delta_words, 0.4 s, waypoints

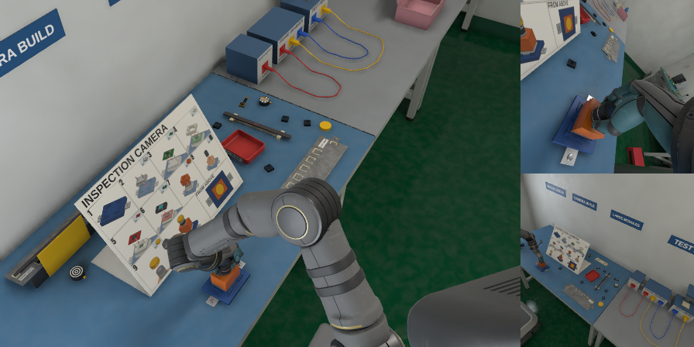R -82 1017 618, 0 100 1, 71 0 70, 24, tips 13 17 104, 18 54 105, 3 53 105. Base. Camera 1092, 0 75 67, 100 0 0

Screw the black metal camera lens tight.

R left 2 down 2 near 4 cw 60 close 14t503522493i499487495m500493497 B500499500
